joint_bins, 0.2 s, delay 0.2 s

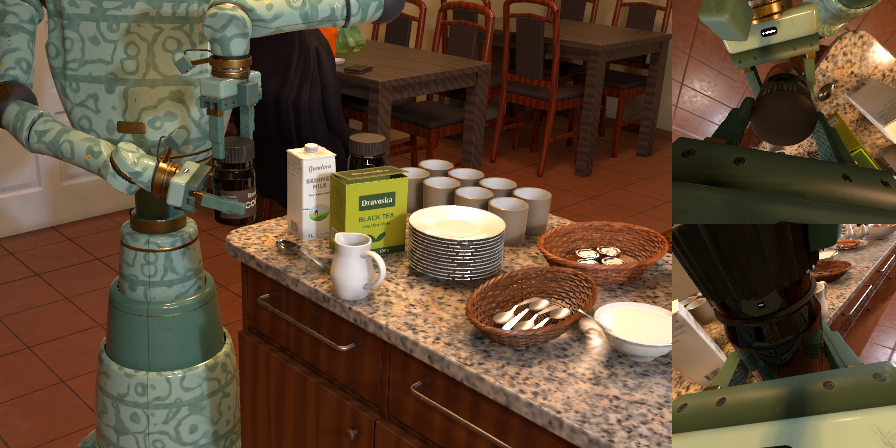R joints 49 -5 -83 62 -59 24 -90, 385 268 1039, 1 97 -23, 100 -1 -1, 73. L joints 94 58 -97 119 121 -102 157, 386 253 1135, -1 0 -100, -90 44 0, 69. Torso joints 486. Camera 1774 534 1533, -93 -7 -36, -8 100 2

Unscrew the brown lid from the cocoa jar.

128 128 128 128 128 128 128 146 135 129 129 129 137 123 130 137 128
